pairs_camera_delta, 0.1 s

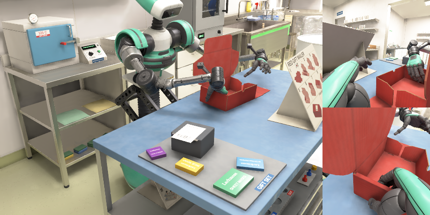R 232 -41 1434, -32 68 66, 67 -32 66, 8, tips 17 37 123, 21 61 125, 4 59 125, -12 57 122, -27 58 109. L 488 -180 1583, -61 75 -26, -27 10 96, 96, tips 15 32 111, 21 -125 112, 4 -126 113, -12 -126 109, -30 -121 88. Base. Camera 1424, -3 -92 -39

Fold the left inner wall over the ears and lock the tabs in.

R: position x=+9 y=-23 z=-18 rotation rx=-5.8 ry=+3.5 rz=-5.1 grip=+4 thumb thumb_x=+0 thumb_y=-3 thumb_z=+0 index index_x=+0 index_y=+4 index_z=+0 middle middle_x=+0 middle_y=+4 middle_z=+0 ring ring_x=+0 ring_y=+5 ring_z=+0 little little_x=+0 little_y=+5 little_z=+0 | L: position x=+0 y=+0 z=+0 rotation rx=-0.1 ry=+0.0 rz=+0.0 thumb thumb_x=+0 thumb_y=-1 thumb_z=+1 index index_x=+0 index_y=+0 index_z=+0 middle middle_x=+0 middle_y=+0 middle_z=+0 ring ring_x=+0 ring_y=+0 ring_z=+0 little little_x=+1 little_y=+1 little_z=+0 | base forward=+0 left=+0 turn_left=+0.0
